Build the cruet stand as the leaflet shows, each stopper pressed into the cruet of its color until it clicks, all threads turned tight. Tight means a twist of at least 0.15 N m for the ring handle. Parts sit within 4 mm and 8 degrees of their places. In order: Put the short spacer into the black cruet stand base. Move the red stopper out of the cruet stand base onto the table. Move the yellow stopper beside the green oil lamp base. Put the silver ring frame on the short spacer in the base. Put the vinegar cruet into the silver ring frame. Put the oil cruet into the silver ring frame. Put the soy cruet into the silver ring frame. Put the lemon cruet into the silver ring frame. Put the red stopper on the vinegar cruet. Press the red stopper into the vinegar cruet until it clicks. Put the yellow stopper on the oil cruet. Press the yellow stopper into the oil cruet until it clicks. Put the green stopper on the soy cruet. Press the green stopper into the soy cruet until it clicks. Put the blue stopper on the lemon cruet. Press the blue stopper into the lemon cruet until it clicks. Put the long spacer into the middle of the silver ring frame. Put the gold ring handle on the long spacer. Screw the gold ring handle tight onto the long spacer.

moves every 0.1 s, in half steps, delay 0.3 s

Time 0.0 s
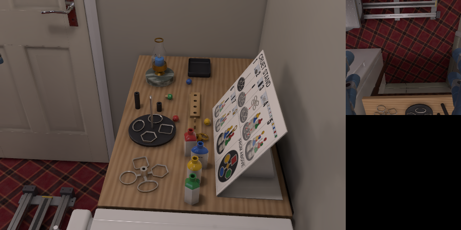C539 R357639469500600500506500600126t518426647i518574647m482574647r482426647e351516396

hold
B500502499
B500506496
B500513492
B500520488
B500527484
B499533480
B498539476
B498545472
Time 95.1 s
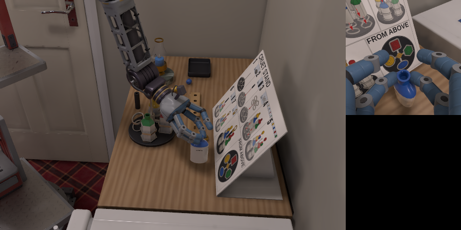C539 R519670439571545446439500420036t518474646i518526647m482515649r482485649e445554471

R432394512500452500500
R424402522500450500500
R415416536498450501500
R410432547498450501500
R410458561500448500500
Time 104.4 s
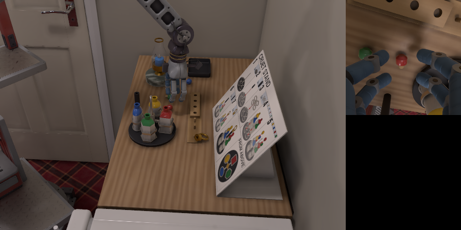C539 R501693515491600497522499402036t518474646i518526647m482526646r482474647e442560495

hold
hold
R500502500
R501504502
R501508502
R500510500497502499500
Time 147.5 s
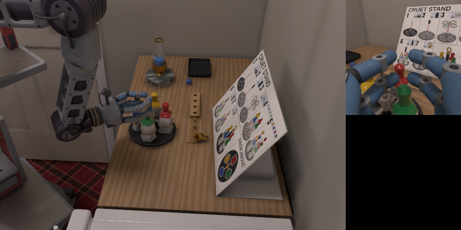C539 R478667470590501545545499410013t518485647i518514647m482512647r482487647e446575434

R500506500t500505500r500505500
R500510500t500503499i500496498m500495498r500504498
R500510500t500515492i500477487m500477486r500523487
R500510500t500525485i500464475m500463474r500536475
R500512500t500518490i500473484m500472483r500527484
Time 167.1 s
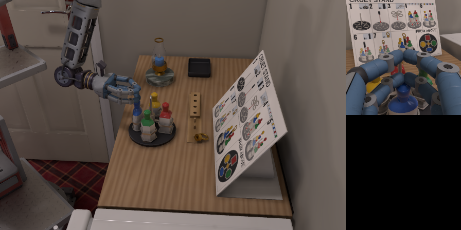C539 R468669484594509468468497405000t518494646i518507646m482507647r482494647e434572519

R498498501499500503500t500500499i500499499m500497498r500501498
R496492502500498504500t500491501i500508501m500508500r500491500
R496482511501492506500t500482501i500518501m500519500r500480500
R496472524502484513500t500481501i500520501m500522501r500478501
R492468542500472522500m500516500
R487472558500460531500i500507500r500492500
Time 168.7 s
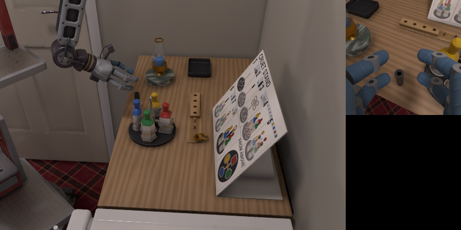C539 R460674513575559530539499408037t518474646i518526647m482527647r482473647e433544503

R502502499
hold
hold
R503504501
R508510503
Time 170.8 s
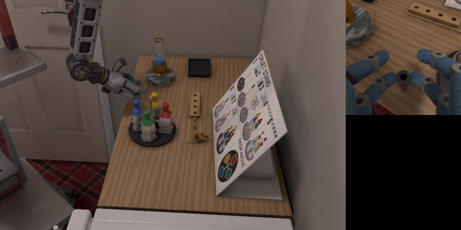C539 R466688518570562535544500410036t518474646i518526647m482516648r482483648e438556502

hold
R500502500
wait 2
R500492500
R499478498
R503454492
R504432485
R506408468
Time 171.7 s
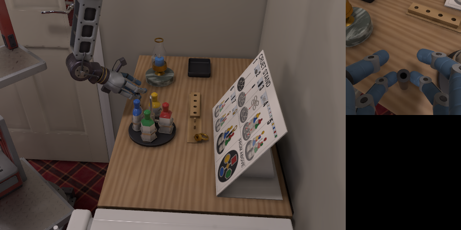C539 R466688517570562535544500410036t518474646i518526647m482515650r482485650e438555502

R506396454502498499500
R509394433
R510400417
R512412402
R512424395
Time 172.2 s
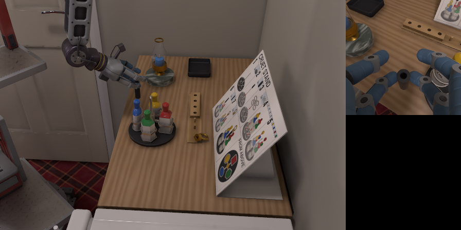C539 R467669512570562535545500411036t518474646i518526647m482515650r482485650e432536492

R512442398
R508456409
R504472433
R503484456
R503494479498500501500
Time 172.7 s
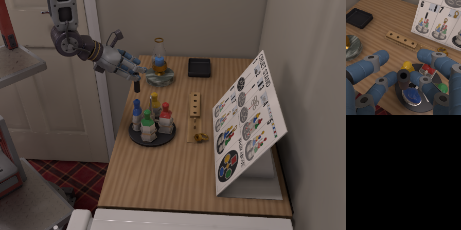C539 R470648488570561536545500411036t518474646i518526647m482515650r482485650e421515465

hold
hold
hold
hold
R506500504
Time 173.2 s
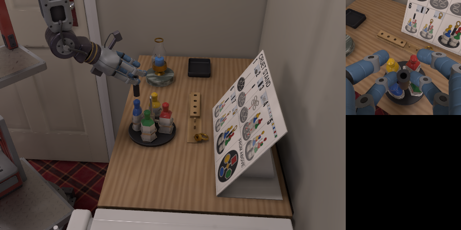C539 R471644478570562536545500411036t518474646i518526647m482515650r482485650e416511456

R513504507
R523506511
R534510514
R539510516
R538510519499500498500
R528506515
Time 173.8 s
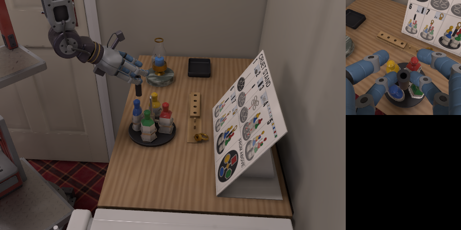C539 R473645479570562536545500411036t518474646i518526647m482515650r482485650e417512457

R519506511
hold
hold
hold
hold
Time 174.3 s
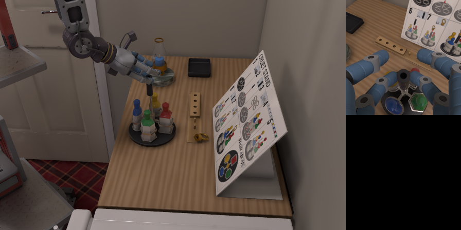C539 R481647483571561535545499411036t518474646i518526647m482515650r482485650e421515461

R500500500498500501500
R500504500
R502508499
R501508497
R500504500
R500502500
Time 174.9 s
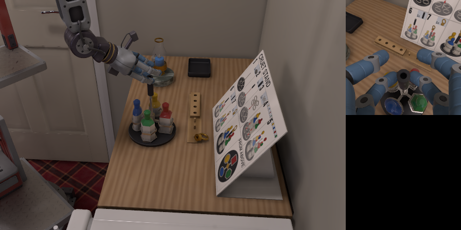C539 R482647483570562535545499411036t518474646i518526647m482515650r482485650e421515461

R500504500
hold
R500504500
R500504500
R500506500
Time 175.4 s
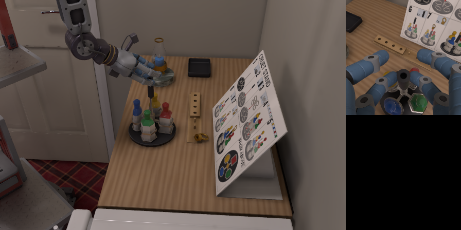C539 R482649483570562535545499411036t518474646i518526647m482515650r482485650e422516461

R500506500
R500506500
hold
hold
hold
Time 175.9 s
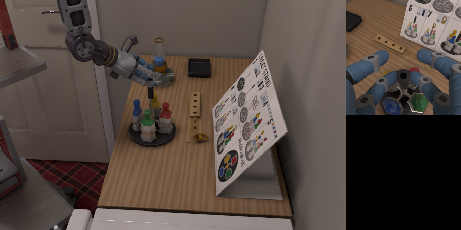C539 R482650483570562535545499411036t518474646i518526647m482515650r482485650e423517461

R500510500
R500522500499500503500
R500540500
R501552502500500500500
R500564500
R498562501
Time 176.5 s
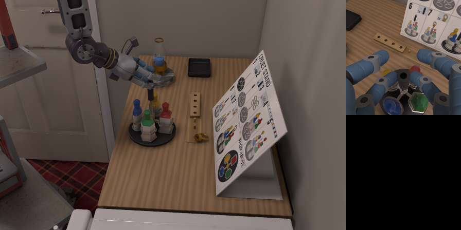C539 R482653483570562535545499411036t518474646i518526647m482515650r482485650e425519461

R498548501
R500532500
hold
R500506500
hold
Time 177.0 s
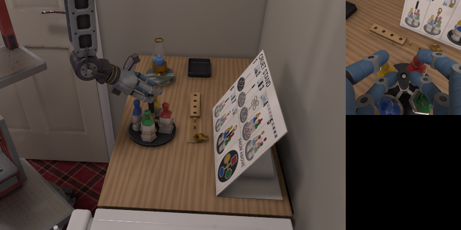C539 R482665483570562535545499411036t518474646i518526647m482515650r482485650e434532461

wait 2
Rm500511500r500489500
Rm500515500r500485500
hold
Rm500510499r500490499
Rm500500498r500500498
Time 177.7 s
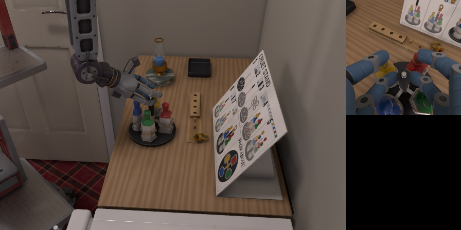C539 R482668483570562535545499411036t518474646i518526647m482516650r482484650e435534461

Rm500496497r500504497
hold
hold
hold
R500492500t500497500i500503499m500504499r500496499
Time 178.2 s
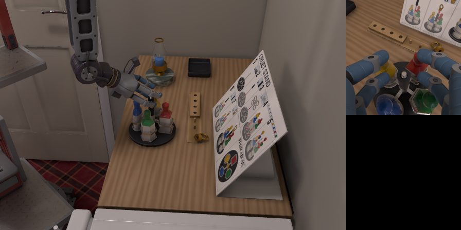C539 R482668483570562535545499411036t518474647i518526647m482528649r482472649e436534461

R504482503498500501500t500496500i500504500m500506500r500494500
R519472511488496504500t500496500i500504500m500505500
R538468519479494506500m500503500r500497500
R567466522468494512500
R589472522460496518500
R599480520460498522500
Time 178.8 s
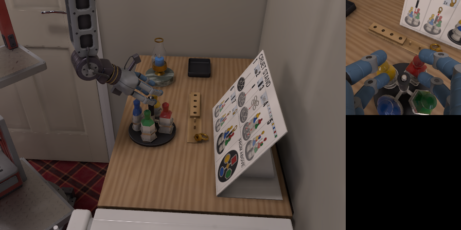C539 R483665484569564533546497411043t518470647i518529647m482529647r482471647e433531462

R594490513466500526500
R577500502477504530500
R560508495484504530500
R552518483487506531500
R551532472488508535500
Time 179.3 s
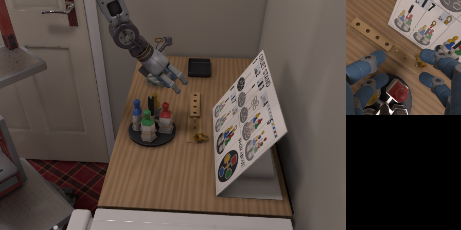C539 R501660488559579516551479417045t518470647i518530647m482530647r482470647e428523474

R555552459494512541500
R555570453499512547500
R548582453509510549500
R538586456516508546500
R525584461521504538500
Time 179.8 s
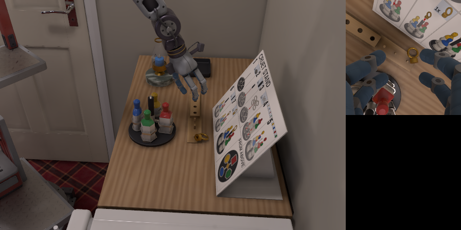C539 R517667483531595501552484416045t518469647i518530647m482530647r482470647e436536475

R514582466523502533500
R505566475521500523500
R502548486513500513500
R500522496506500504500
hold
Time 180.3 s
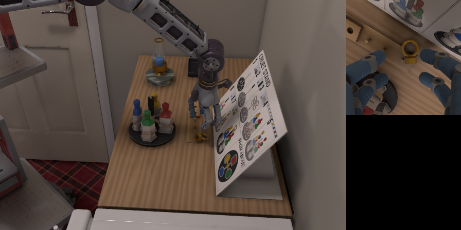C539 R524688473494599513548514413045t518469647i518530647m482530647r482470647e450573464

R500502500
hold
hold
R502502499
R502506499
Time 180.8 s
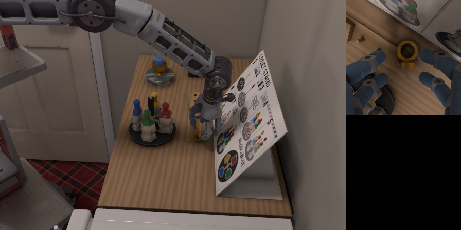C539 R524694472488597519547523415045t518469647i518530647m482530647r482470647e451584461

R502510499
R501510502
R501510502
R501510502
R500510500
R500512500
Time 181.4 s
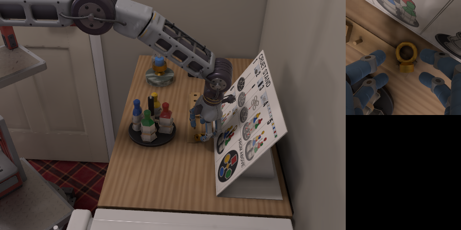C539 R525696471488597519547523415045t518469647i518530647m482530647r482470647e451586461

R500512500
R500512500
R500510500
R500512500
R500512500
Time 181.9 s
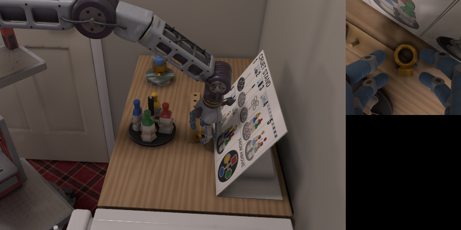C539 R525699472488597519547523415045t518469647i518530647m482530647r482470647e451589461

R500512500
R500512500
R500512500
R500512500
R500512500
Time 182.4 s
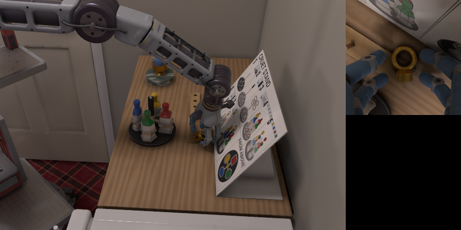C539 R525702472488597519547523415045t518469647i518530647m482530647r482470647e451592461

R500500500i500501500
hold
Ri500502500
Ri500501500
hold
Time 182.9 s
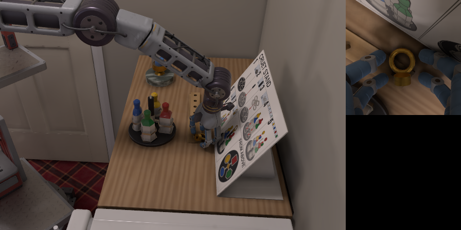C539 R525703472489597519547522414043t518469647i518529646m482529646r482470647e451594461

hold
R499496498
R500492500
hold
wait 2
Rm500491500r500509500
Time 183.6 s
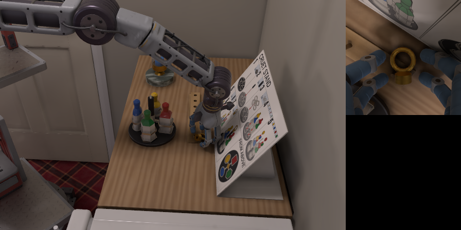C539 R525703472488597519547523415045t518469647i518530646m482530647r482470647e451593461

Rm500487502r500513502
Rm500487501r500513501
Rm500486500r500514500
Rm500488498r500512498
Rm500483497r500517497
Rm500481495r500518496
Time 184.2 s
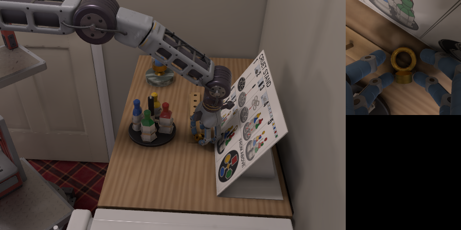C539 R525702472488597519547523415045t518469647i518530646m482520648r482480648e451593461

hold
hold
R500494500r500519494
R498484496497500499500m500483495
R494474487491498496500
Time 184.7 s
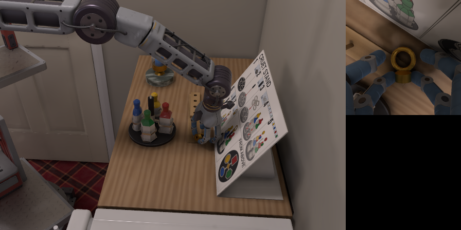C539 R525702472488597519547523415045t518469647i518530646m482517650r482482650e451592461

R487468473482496491500
R473466455473494482500
R460468442467490474500
R448468441468482467500
R441466445472476462500
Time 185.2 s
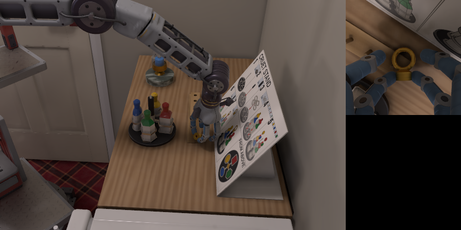C539 R524698469491599513548516414045t518469647i518530646m482518651r482483650e451583462

R440464456483476462500
R445466470497482463500
R456472479508488467500
R465474484512494470500
R468472485514494466500
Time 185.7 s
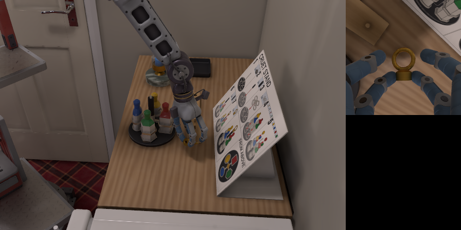C539 R514690455517598492559483421045t518469647i518530646m482518651r482483650e444551461

R463464485518492460500
R453452490527486455500
R446442505538482452500
R443436524551478450500
R445438539559476453500
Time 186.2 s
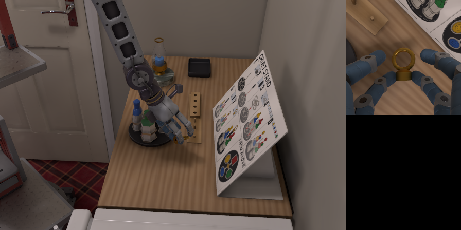C539 R504682451546589502559471425045t518469647i518530646m482518651r482483650e437539452

R451446549563474457500
R458454555567474460500
R466466557568472461500
R473474558566468462500
R479486555563464464500
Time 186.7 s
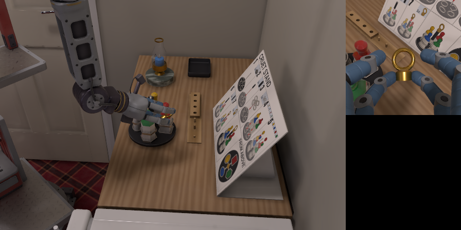C539 R491665457573551545561479424045t518469647i518530646m482518651r482483650e433539433

R481494556561460465500
R482504549552462470500
R485512541541464475500
R488514526529474481500
R493516517518484487500
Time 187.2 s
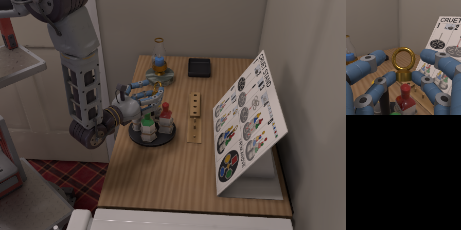C539 R483657473563494578578499437045t518469647i518530646m482518651r482483650e440566425

R497510508508492494500
hold
R500500500
hold
hold
